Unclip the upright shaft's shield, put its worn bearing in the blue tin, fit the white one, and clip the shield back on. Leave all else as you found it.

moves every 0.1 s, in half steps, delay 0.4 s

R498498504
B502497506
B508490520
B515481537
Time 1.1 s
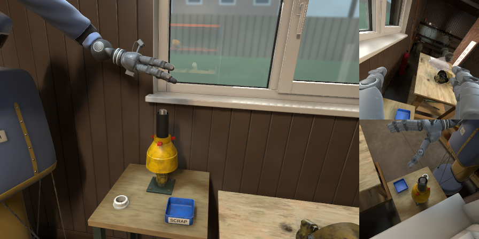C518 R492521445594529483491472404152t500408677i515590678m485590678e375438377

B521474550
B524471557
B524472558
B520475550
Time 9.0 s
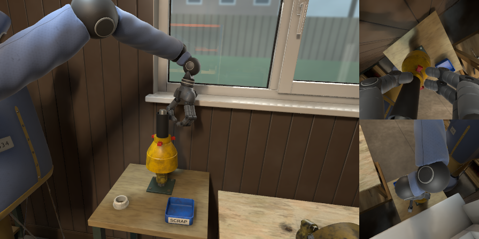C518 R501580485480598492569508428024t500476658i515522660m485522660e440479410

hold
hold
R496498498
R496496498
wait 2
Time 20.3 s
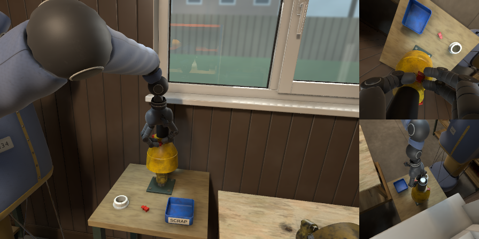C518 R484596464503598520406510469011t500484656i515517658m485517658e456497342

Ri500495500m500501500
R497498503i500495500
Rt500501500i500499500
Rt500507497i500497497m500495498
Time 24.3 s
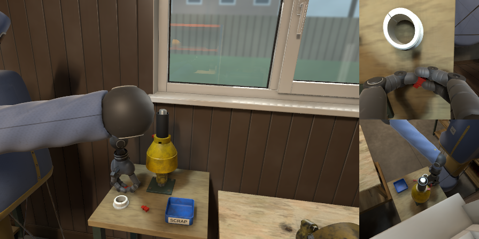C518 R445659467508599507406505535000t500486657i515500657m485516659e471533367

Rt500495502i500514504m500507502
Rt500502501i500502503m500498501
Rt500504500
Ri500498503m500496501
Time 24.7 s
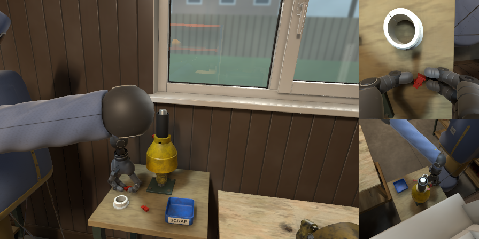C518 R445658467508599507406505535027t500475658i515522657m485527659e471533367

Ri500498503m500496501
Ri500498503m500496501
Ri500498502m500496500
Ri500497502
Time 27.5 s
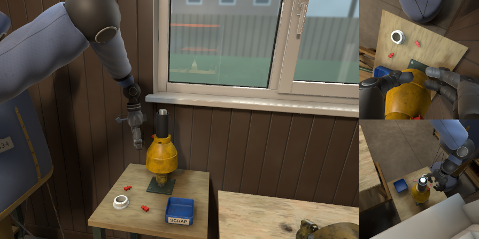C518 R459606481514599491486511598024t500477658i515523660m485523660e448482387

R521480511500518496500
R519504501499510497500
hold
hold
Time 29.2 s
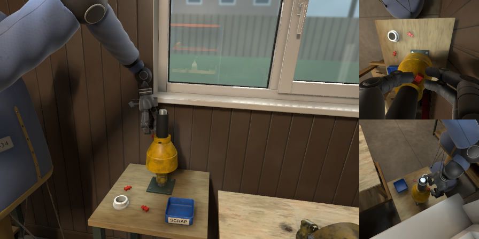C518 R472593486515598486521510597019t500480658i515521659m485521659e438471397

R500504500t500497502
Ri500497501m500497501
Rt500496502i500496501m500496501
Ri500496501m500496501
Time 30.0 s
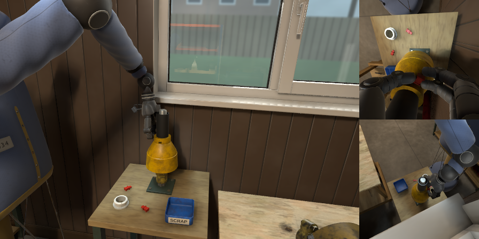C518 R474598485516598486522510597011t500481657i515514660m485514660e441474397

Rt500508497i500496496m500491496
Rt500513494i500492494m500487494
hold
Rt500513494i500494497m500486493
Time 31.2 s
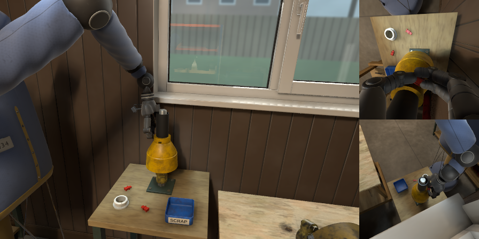C518 R473598486516598486522510597000t500485658i515499655m485513661e441474398

R449552520501496503500e513526521
R443568518503492503500
R443578507504490506500
R448586500504490506500
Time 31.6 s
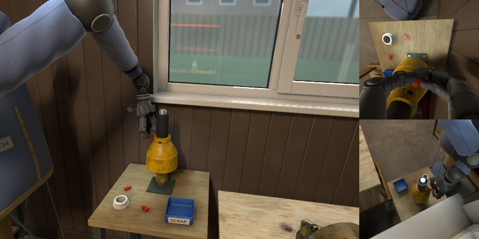C518 R467601491516598486522510597000t500485659i515499655m485513662e440475401

R455588499505490504500e532552507
R457588500505492504500e528552511
R459588500505492504500e529558514
R462590502505492504500e528564516
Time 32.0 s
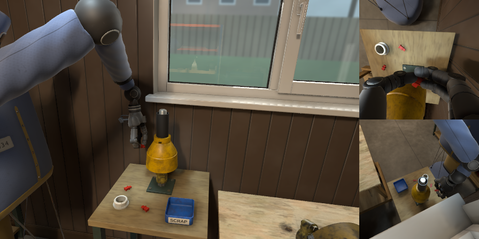C518 R455617494514598489516509598000t500485659i515499656m485513662e445483405

R470588501502492505500e527562513
R478582500503492503500e526562511
R487566499504494502500e521550506
R494550500e515538506
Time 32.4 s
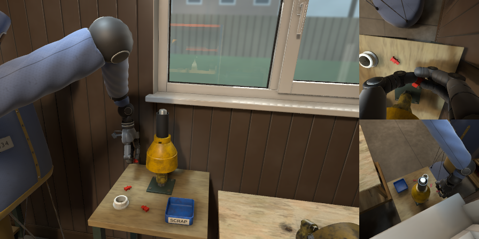C518 R446638494511599492509506599000t500485659i515499656m485513662e451495409

R498534499e509526506
R498520499t500507496m500489495
R498508499t500503499m500496499
Rt500499500i500501500m500501501
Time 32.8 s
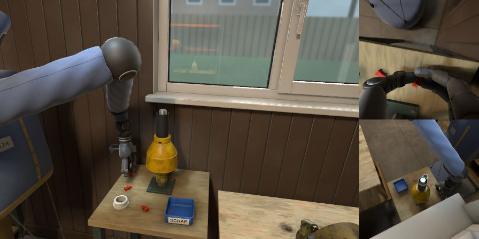C518 R442655494509599495504505600000t500485659i515499656m485513662e456507412

Rt500498500i500503500m500502501
Rt500496500i500504500m500504501
Rt500495500i500505500m500506501
Rt500490502i500517503m500512501
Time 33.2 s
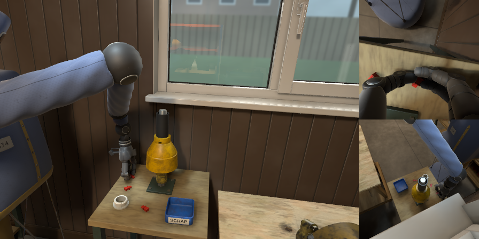C518 R442658494510599495504504600000t500485659i515499656m485513661e457510413

Rt500490502i500517503m500513501
Rt500490502i500514503m500512501
Rt500493502i500511503m500508501
Ri500510504m500505502
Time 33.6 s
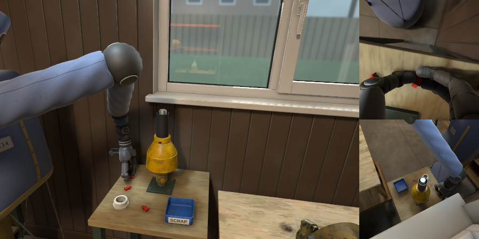C518 R442659494510599495504504600006t500481657i515504656m485514659e457511413

Ri500510505
Rt500504501i500505504m500498501
Rt500503500i500504503m500500501
Rt500508498i500500501m500497499
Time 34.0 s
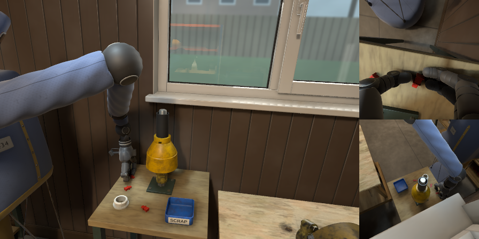C518 R442658494509599495504504600026t500472658i515517657m485525659e457511413

R499502502t500508497i500498501m500496499
R499482502t500505498i500500501m500497499
R499458497t500498501i500504503m500500501
R500436494t500494502i500506502m500502501
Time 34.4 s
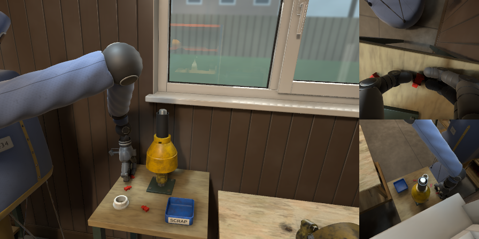C518 R442658494509599495504504600025t500474658i515518657m485524659e457511413

R505426487i500506502e487446469
R508414480500496500500t500497501
R510410476503490499500
R509440484
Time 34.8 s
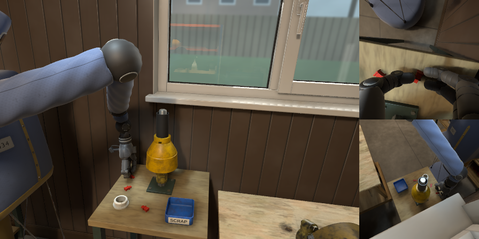C518 R442653494509599495504504600020t500479657i515519659m485522659e456508411

R502480494
hold
hold
hold
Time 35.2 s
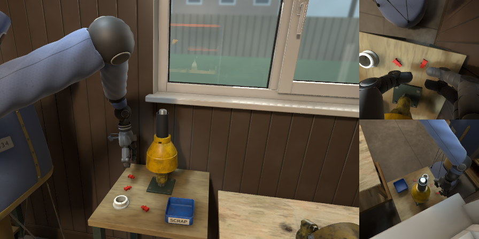C518 R445634490511599497500503600027t500475658i515524660m485523660e453495402

R498498499
R499498497
hold
hold
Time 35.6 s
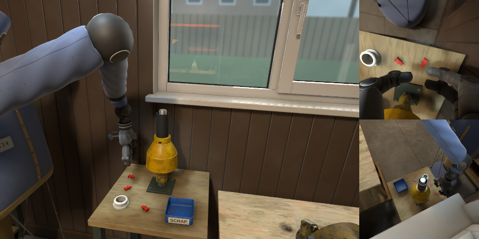C518 R445634490510599497500503600027t500474659i515524660m485523660e453494400

hold
Rt500497503i500503502m500503503
Rt500484513i500517512m500517513
Rt500460520i500540519m500541520
Rt500448515i500550515m500551515
Rt500453505i500543506m500543506
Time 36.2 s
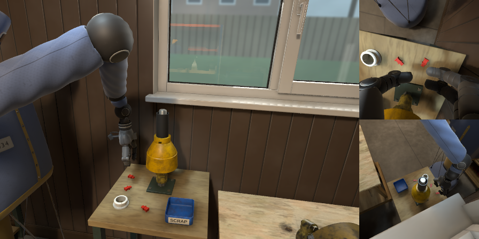C518 R445634489510599497500503600027t500474659i515524660m485524660e453494400

Rt500473498m500524499
R498498499t500487497i500515498m500515498
Rm500508498
hold
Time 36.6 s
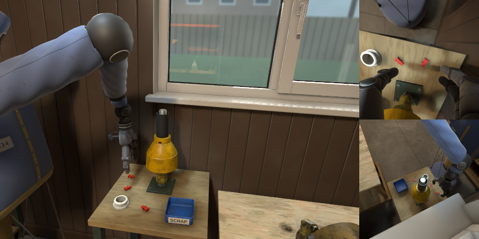C518 R445634489510599497500503600119t500428680i515569680m485570681e453494400

R501490498t500508500i500491500m500491500
R507478494t500512500i500488500m500488500
R510464485501496498500t500511499i500490499m500489499e492474471
R514456477503490499500t500509499i500490499m500490499e491468458
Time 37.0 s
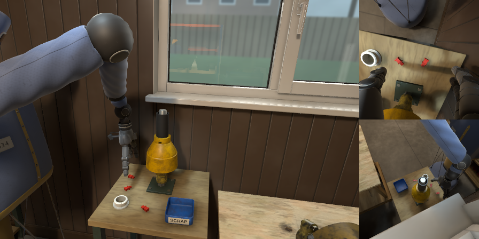C518 R445634489510599497500503600152t500408677i515590678m485590678e453494400

R515450474505486498500t500507500i500489500m500489500e492468445
R517448470506482496500t500506500i500488500m500488500e491466438
R518446471506480496500t500506500i500488500m500488500e488466435
R519444473506480496500t500507500i500489500m500488500e486468434
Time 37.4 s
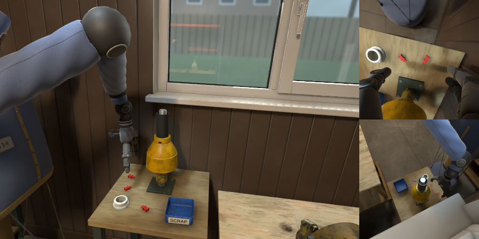C518 R447628487511599498498502600135t500421677i515578678m485577678e452491396

R521444476507480494500t500508500i500488500m500488500
R520442478505480493500t500508500i500488500m500488500
R519444480505480493500t500509500i500488500m500488500
R519444480505480493500t500509500i500495500m500495500e479472440
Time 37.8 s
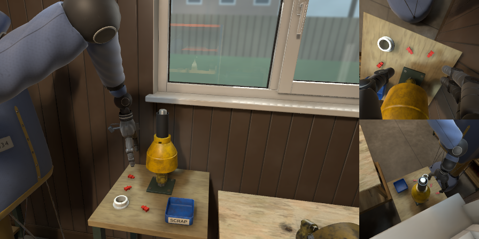C518 R451617480514599504484498599111t500429677i515563678m485563678e449482383

R517444479505480493500t500510500i500495500m500495500e477474439
R517444479505480493500t500509500e477478439
R517444479505480493500t500509500i500497500e479480440
R517442479506480491500t500503500i500496500m500496500e479482440
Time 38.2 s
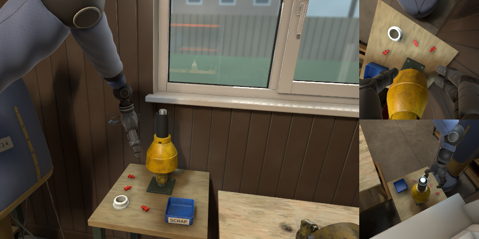C518 R456605475518598511468495595087t500439677i515549678m485548678e445476369

R519442484504482491500t500512498i500488498m500489498e478484443
R521444487504482491500t500503500i500498500m500498500e477486450
R525444491503482493500i500503500m500503500e478488452
R526442493503482493500m500506501e481488458
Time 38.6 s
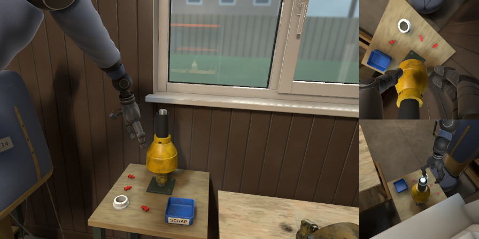C518 R460592470521596518453494588073t500450677i515546678m485545678e440469356

R529444499504482491500e482492465
R533444505504484491500e484492470
R533446509504484491500e488494478
R532448511504484491500e490494481
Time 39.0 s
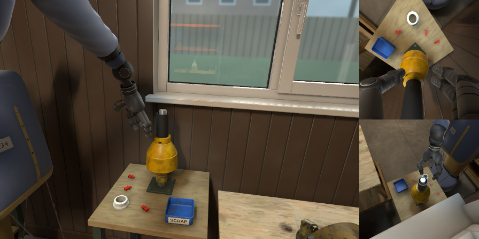C518 R465579467524594524441494580066t500455677i515543678m485542678e434465344

R534450512504484491500e491496485
R535454514504486491500
R529478518503488493500
R520514519
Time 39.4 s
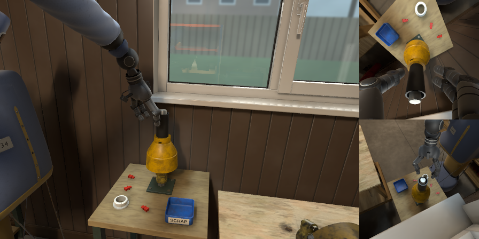C518 R473567468527591530430497572068t500454677i515545678m485545678e430463338

R513538521
R511542520501500498500
R510536517e521516517
R507530514
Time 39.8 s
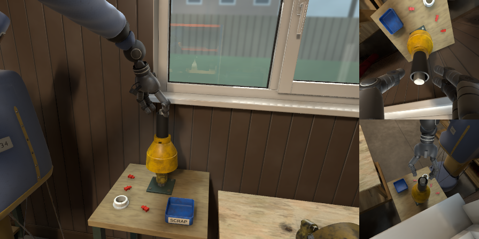C518 R480561471528589535423499564068t500454677i515545678m485545678e429462337

R505526513
R506524511
R505518509t500505500i500495500m500495500
R501508507
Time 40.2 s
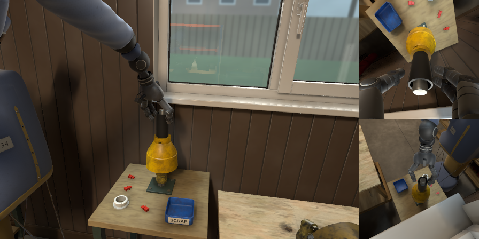C518 R483570474529589535423500564068t500454677i515545678m485545678e434466341

R498502504t500505500i500495500m500495500
Rt500505500i500495500m500495500
Rt500505500i500495500m500495500
Rt500505500i500495500m500495500
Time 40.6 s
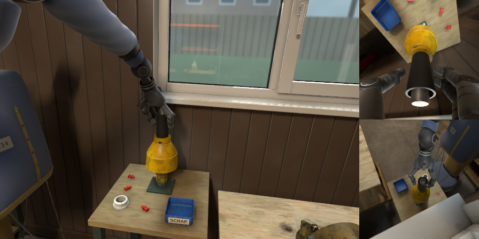C518 R485575476529589535423500564064t500456677i515543678m485543678e437469343

Rt500506500i500501500m500495500
Rt500506500i500501500m500499500
Rt500506498i500495499m500495499
Rt500517494i500485497m500485496
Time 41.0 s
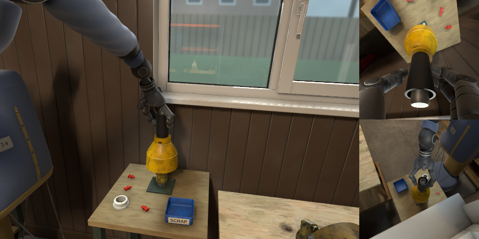C518 R485575476529589535423500564053t500462677i515537678m485537678e437469344

Rt500527490i500476494m500476493
Rt500530488i500475493m500474492
Rt500530488i500475493m500474492
hold
Rt500530489
hold
R497496503
R496494505
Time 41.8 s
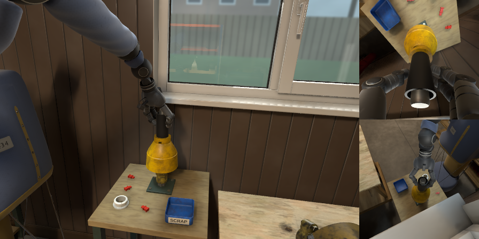C518 R485575476529589535423499564046t500467676i515536678m485535678e438469344

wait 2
R497484503
R498472504
R498464504
R495454502
R497440501e477478497
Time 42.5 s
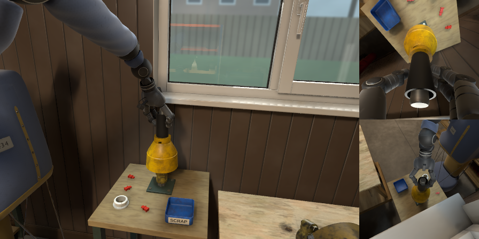C518 R485575476529589535423500564046t500467676i515536678m485535678e437469344

R497426501e471472497
R499418502e471472497
R499412502e468470498
R499406502e465468501
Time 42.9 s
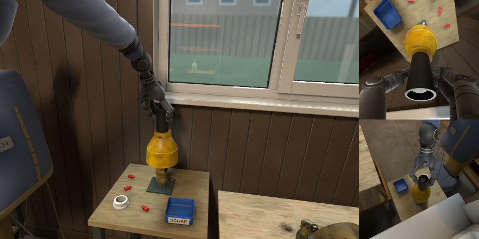C518 R485567477529589535423500564046t500467676i515536678m485535678e435467343

R498402504e464468503
R498400504e465468505
R498402504e467470508
R499402502e465470512
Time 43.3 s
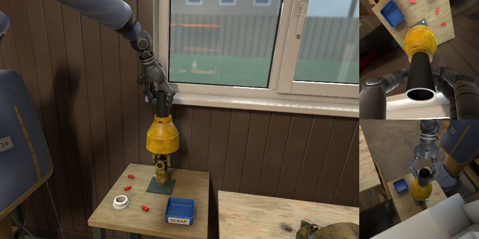C518 R485549476529589535423500564046t500467676i515536678m485535678e428459342

R499402502e464470514
R498404504e465470516
R498408504
R497426503
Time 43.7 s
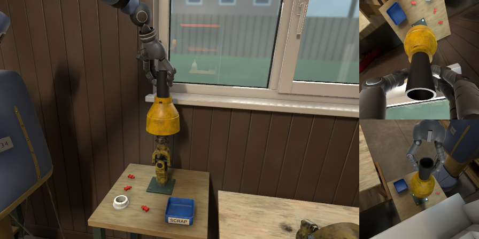C518 R485527477529589535423500564046t500467676i515536678m485535678e419452343

R497446503
R498470504
hold
hold
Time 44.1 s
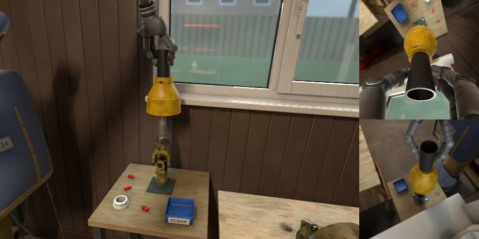C518 R485507476529589535423500564046t500467676i515536678m485535678e411445346

hold
hold
hold
hold
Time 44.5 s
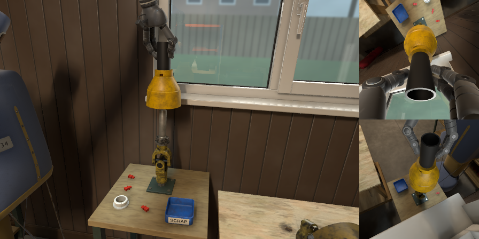C518 R485502477529589535423500564046t500467676i515536678m485535678e408443348

R497498503
hold
R498498504
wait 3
R523492496500502500500
R553490491
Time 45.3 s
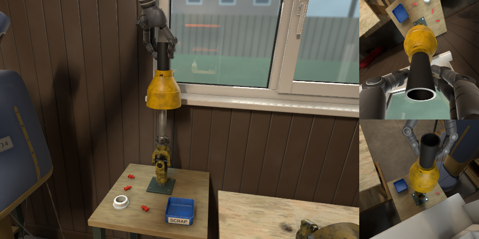C518 R485502477529589535423500564046t500467676i515536678m485535678e408443348

R578498489500504500500e520510525
R590508487e525514528
R588526491498504499500e538522524
R579546491500506500500e545530516
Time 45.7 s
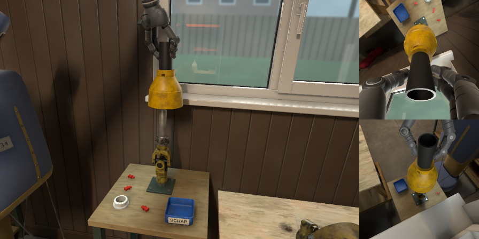C518 R489502476529589535424500565046t500467676i515536678m485535678e409443349

R565566494501506498500
R549580496499504497500
R534590497498504499500
R523594496500506500500e545540486
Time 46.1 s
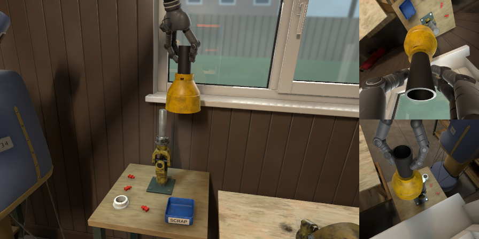C518 R508506473529590534426499567046t500467676i515536678m485535678e415446354

R514596497e541540480
R508596497501504498500e540542482
R503596497500504500500e539544484
R500598496500504500500e539544484
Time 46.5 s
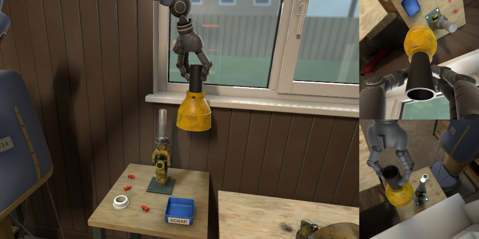C518 R519525471530590532428499570046t500467676i515536678m485535678e425455355

R498598495500504500500e539544484
R496596494e538546487
R495598496500502500500e537546489
R493598497e536548491
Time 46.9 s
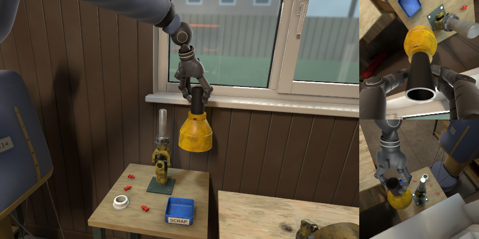C518 R522548470531590531430499572046t500467676i515536678m485535678e433463351

R494596500e535548493
R494598498e536550495
R494594498e536550497
R496588500e532550500
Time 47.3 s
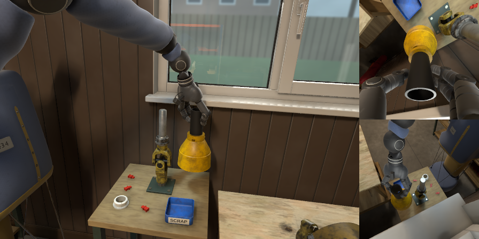C518 R522570468532590531432499574046t500467676i515536678m485535678e441472348

R497572501e527544502
R497554501e521534502
R495536502
R497526501t500522493i500481495m500480495
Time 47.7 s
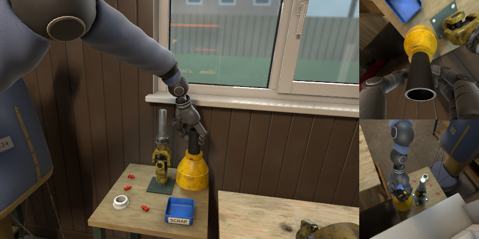C518 R521592468532590531432499573046t500467676i515536678m485535678e448482347

R499514502t500508498i500493499m500493499
R497506501t500499500i500501500m500501500
Rt500498500i500502500m500502500
Rt500498500i500503500m500503500
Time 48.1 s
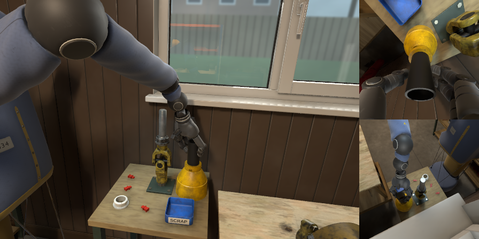C518 R521604468532590531432499573046t500467676i515536678m485535678e452489347

Rt500497500i500504500m500504500
Rt500486500i500513500m500512500
Ri500511500
Ri500506500
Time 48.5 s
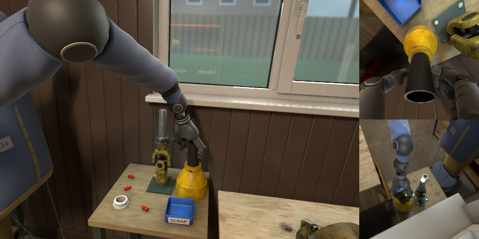C518 R521606468532590531432499573051t500464676i515538678m485537678e453491347

R499498502m500503500
hold
R500498500
hold
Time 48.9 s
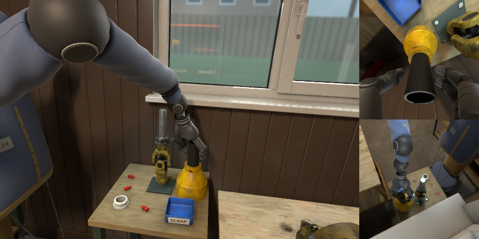C518 R521606468532590531432499573074t500452676i515549678m485547678e453491347

hold
hold
R491474494t500501500i500499500m500499500
R480452485
